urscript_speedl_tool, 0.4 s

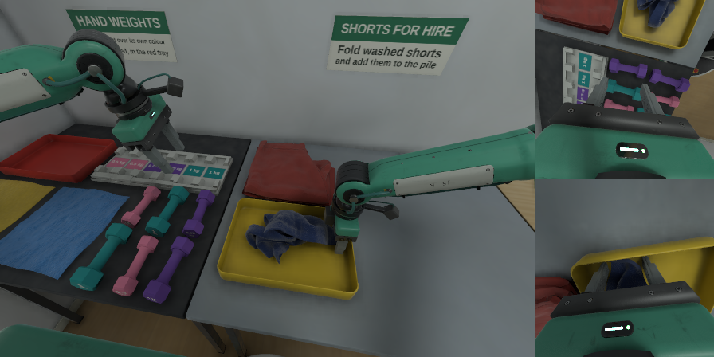R 190 523 321, 6 100 -1, -13 0 -99, 63. L -212 299 388, 22 97 13, -10 15 -98, 60. Base. Head 9 43. Camera 1342, 0 69 73, 100 0 0

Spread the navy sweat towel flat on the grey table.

speedl(in_tool([0.001, 0.000, 0.002, 0.00, 0.00, 0.00]), a=5) # right
rq_move(131) # right
speedl(in_tool([0.000, 0.000, 0.000, 0.00, 0.00, 0.00]), a=5) # left
rq_move(116) # left
set_base([0.000, 0.000, 0.000])
set_head([0.00, 0.00])
